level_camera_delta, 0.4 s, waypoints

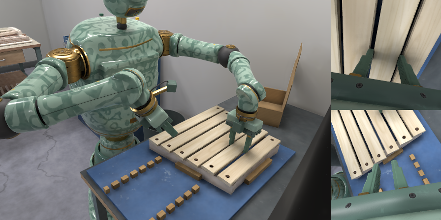R 24 395 583, 52 79 31, 47 4 -88, 24. L 278 527 685, -1 100 0, 67 0 -74, 49. Base. Camera 605, 1 49 87, 100 -2 0

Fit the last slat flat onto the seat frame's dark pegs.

R500500500 L500502500500500500515 B500500500
